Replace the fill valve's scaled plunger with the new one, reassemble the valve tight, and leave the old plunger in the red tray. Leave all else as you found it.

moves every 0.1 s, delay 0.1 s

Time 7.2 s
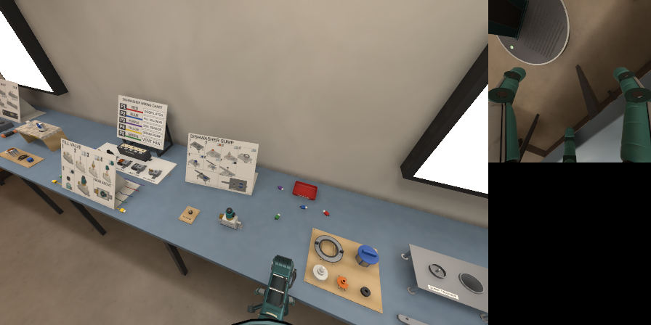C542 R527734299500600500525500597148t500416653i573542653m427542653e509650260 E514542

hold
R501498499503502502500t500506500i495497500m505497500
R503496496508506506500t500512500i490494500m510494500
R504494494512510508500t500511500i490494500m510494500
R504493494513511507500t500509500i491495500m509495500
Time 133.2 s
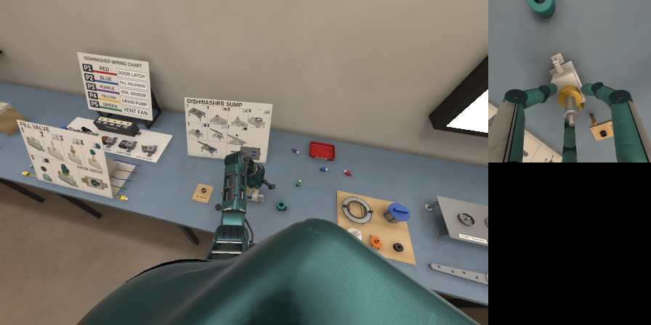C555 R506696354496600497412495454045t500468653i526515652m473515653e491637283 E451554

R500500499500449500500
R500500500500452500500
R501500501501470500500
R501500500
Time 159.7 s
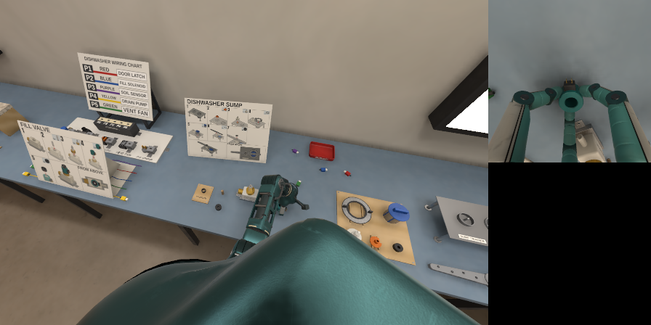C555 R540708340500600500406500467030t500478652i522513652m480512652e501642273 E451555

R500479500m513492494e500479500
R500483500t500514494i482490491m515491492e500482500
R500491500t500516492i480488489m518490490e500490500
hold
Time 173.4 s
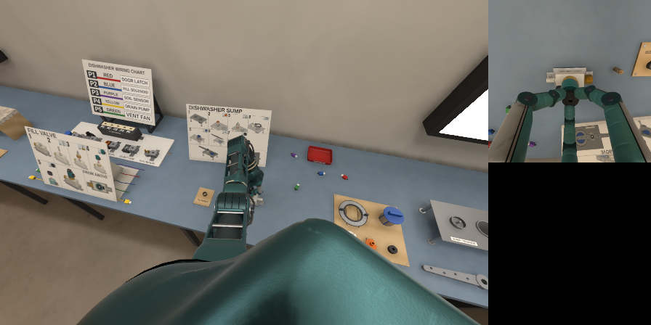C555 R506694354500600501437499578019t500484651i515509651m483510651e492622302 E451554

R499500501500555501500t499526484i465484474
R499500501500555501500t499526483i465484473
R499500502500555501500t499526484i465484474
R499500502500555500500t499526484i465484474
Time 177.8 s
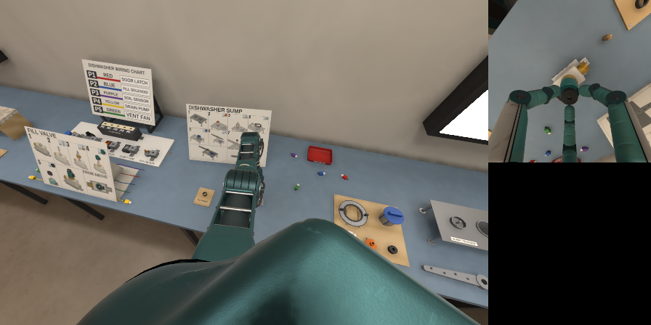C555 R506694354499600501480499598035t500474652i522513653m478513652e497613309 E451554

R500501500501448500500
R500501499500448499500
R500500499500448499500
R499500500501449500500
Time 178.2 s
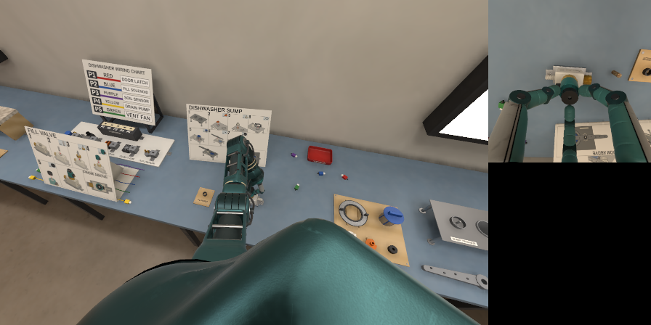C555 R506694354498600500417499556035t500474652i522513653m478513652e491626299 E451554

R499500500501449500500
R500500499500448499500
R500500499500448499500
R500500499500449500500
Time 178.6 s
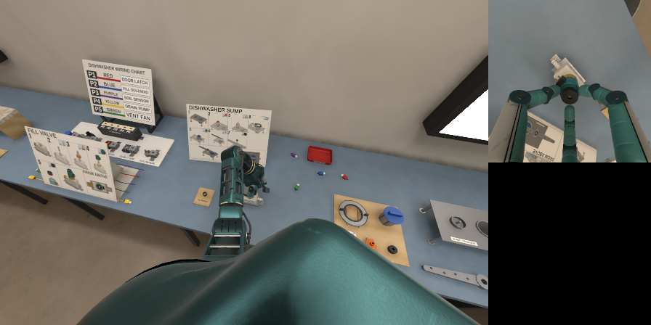C555 R506694355499600499402499481035t500474652i522513653m478513652e490636286 E451554

R500500499501449501500
R501501499501448501500
R501500500501452500500
R501500500501471500500
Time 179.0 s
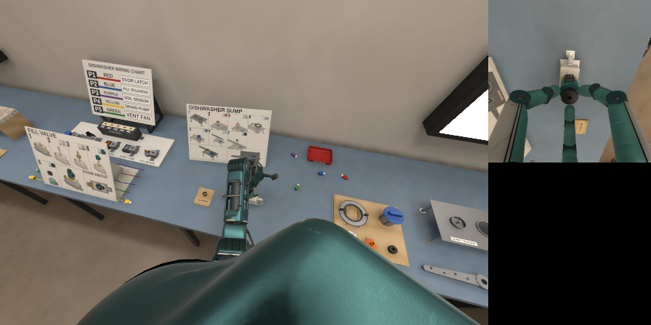C555 R506694354499600499443498418035t500474652i522513653m478513652e492641275 E451554

R501500500500490500500
R500500500500498500500
hold
hold
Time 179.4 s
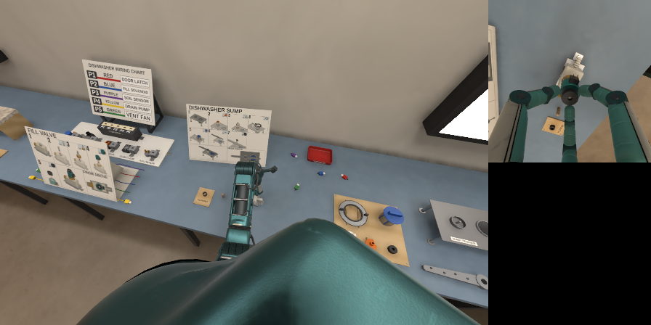C555 R506694355500600499467499406035t500474652i522513653m478513652e493642273 E451554

hold
hold
R500501499
hold
hold
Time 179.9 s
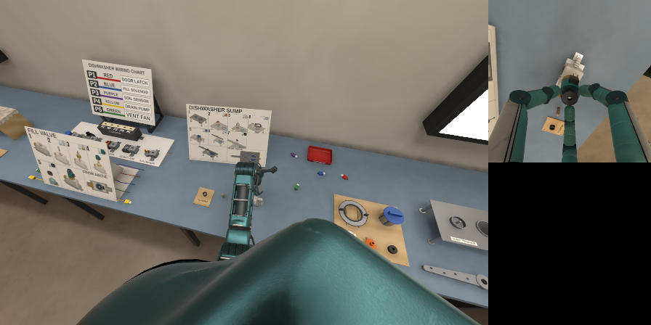C555 R506694354500600499467499406035t500474652i522513653m478513652e493642273 E451554

R500500499
hold
hold
R500500500500501500500t500504500i496497500m504498500
hold
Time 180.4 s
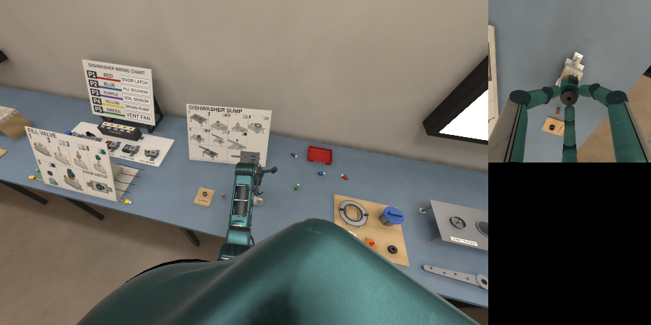C555 R506694354500600499467499406035t500474652i522513653m478513652e493642273 E451554

R499500501500501500500t500504500i495497500m504498500
R500499500500502500500t500504500i495497500m504498500
R500499500500505500500t500504500i495497500m504498500
R500500500500510500500t500499500i499500500m504497500
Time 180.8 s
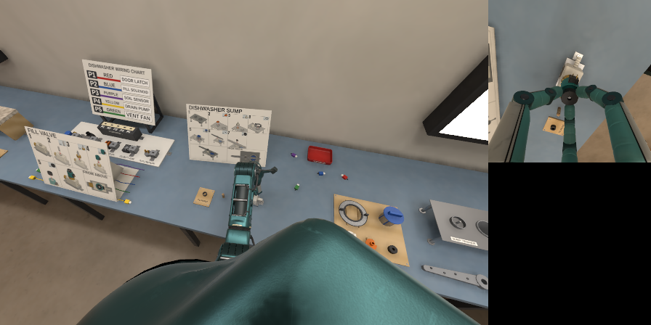C555 R506694354499600499465499406026t500478652i518510653m482511653e493642273 E451554

R500500500499526500500t500511495i485491492m515492492
R499501500499542500500t500523487i471483479m528484480
R500500501500550499500t500529483i466480472m534480472
R500499501500551499500t500530482i464479469m536479469
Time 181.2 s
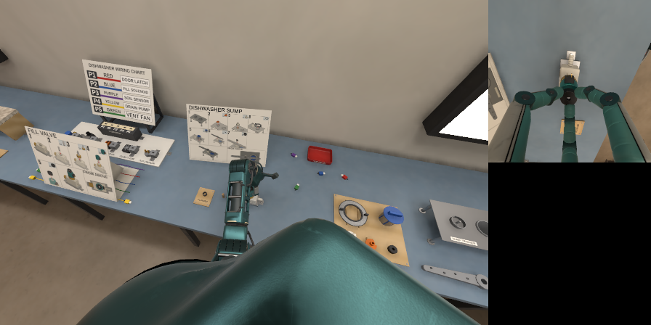C555 R506694354499600499433498426021t500480652i515509652m484509652e491641276 E451554

R500499501500552500500
R500499501500552500500
R500499501500552499500
R500499501499551499500
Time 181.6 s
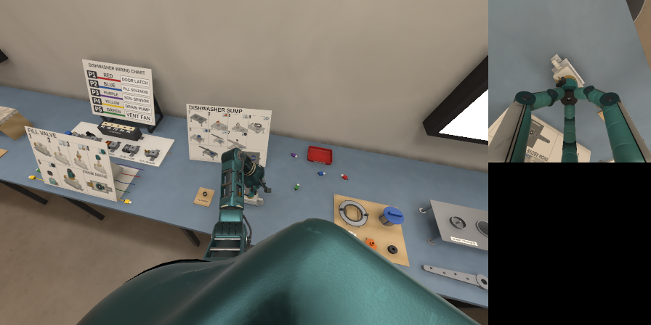C555 R506694354498600500400498494019t500482651i515508652m484509652e490635287 E451554

R500499501499551500500
R501499501500552501500
R501499501500552501500
R501499501499552501500
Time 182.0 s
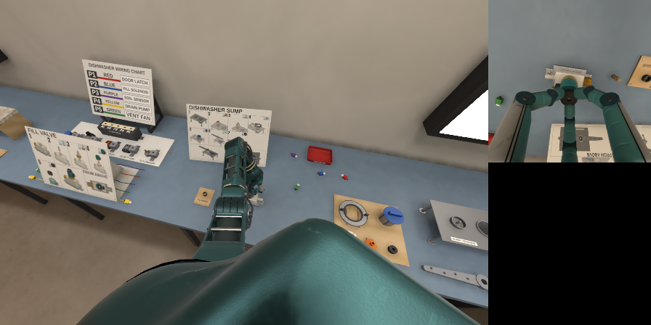C555 R506694354499600501424499566019t500482651i515508652m484509652e491625300 E451554

R501499501499552501500
R501499500500552501500
R502499500500552501500
R502499500500552501500
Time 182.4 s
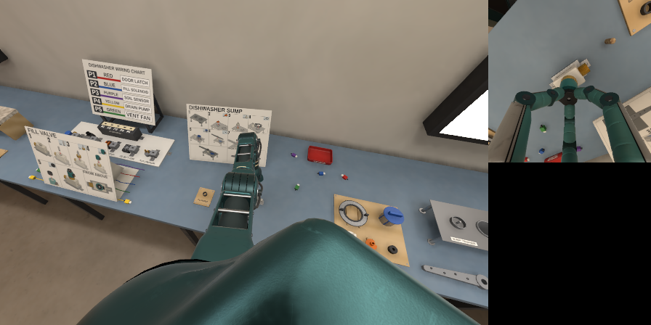C555 R506694354501600501492499600019t500482651i515508652m484509652e498613309 E451554

R501499499500552501500
R501499499500552501500
R501499499500552501500
R501499499501552501500
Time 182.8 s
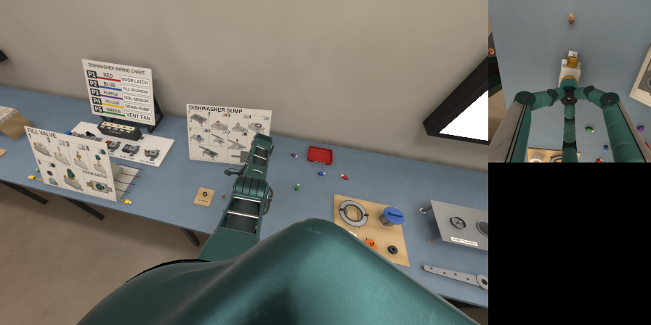C555 R506694354502600500564499577019t500482651i515508652m484509652e503616306 E451554

R501499498501552501500
R501499498501552501500i465480470m537479468
R501499498501552501500
R500499498501552501500
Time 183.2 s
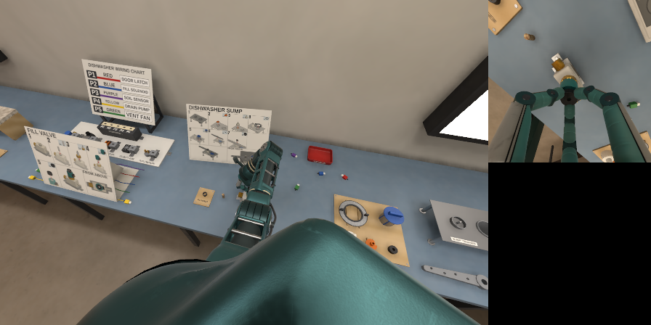C555 R506694354502600499599498511019t500482651i515508652m484509652e505628293 E451554

R500499498501552500500
R500499498501552500500
R499499498502552500500
R499499498502552500500
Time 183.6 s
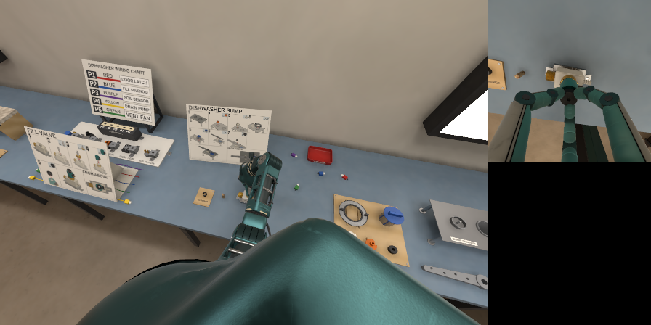C555 R506694354501600498578498438019t500481651i515508652m484509652e501637281 E451554

R499499498501552500500
R499499499501548500500
R499499500501530500500
R499498500501511499500t500528483i465481471
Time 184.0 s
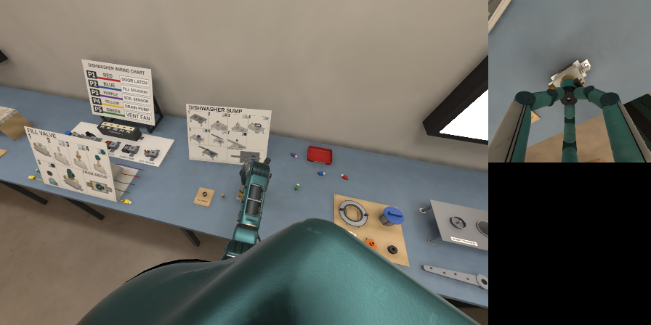C555 R506694354500600498514498401019t500482651i515508652m484509652e496642273 E451554

hold
hold
R499499500501498500500t500522488i472485480m530483478
R499499500501497500500t500508497i489494495m511493495
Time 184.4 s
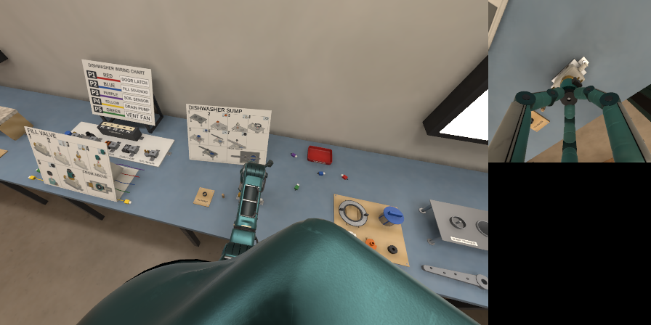C555 R506694354500600498504498400019t500482651i515508652m484509652e495642272 E451554

R499499500500496500500t500499500i500500501m500500501
R499499500500492500500t500499500i501500500m499500500
R499500500500476500500t500499499i501501499m499501499
R499500500499458500500t500499499i501501499m499501499
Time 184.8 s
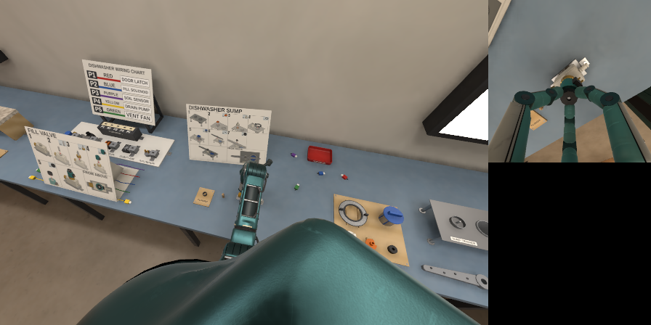C555 R506694354500600499512499401024t500479652i517510653m482510653e496642273 E451554

R500500500500450500500t500496499i504502499m495503499
R501500500500448501500t500495500i505503499m496503500
R501500500500448501500t500496501i505503500
R501499501500449500500t500499501i503502500
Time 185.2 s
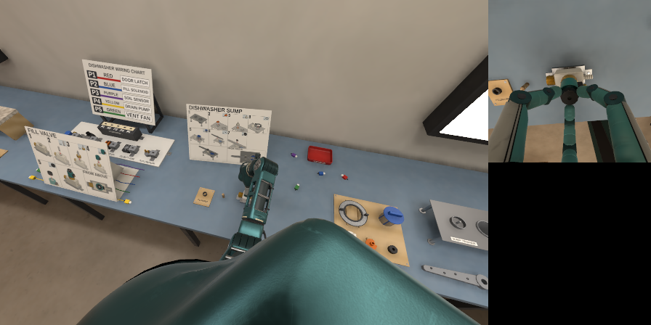C555 R506694354501600499573498431032t500475651i520512652m479512652e500639279 E451554

R500500501500449500500t500500501
R500500501500448500500i500500501
R500499500500448500500
R500499500499448500500
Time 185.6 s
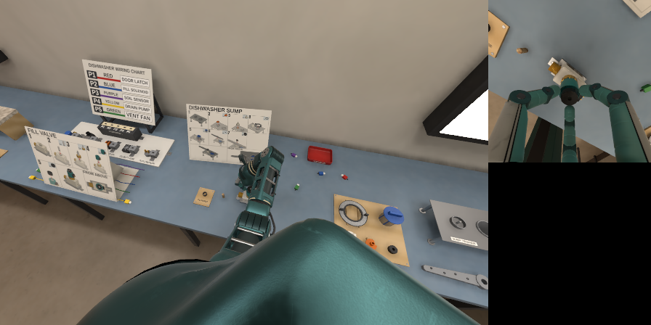C555 R506694354502600500600498502036t500474652i523513652m478513652e504630291 E451554

R500499500499449500500
R500499501500449500500
R499500500500449500500
R499500500499448500500
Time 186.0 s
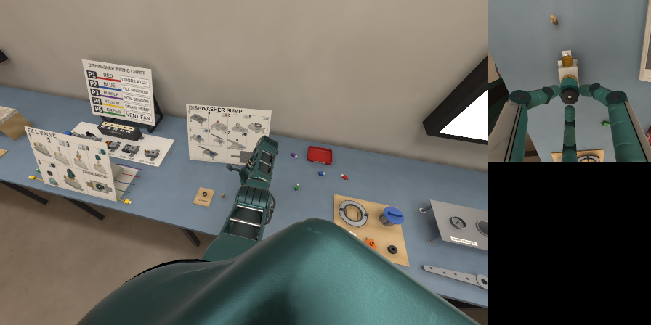C555 R506694354501600501570498572036t500474652i523513653m478513652e504619304 E451554

R499499500499448500500
R499499500500448500500
R499500500500449500500
R499500500500449499500
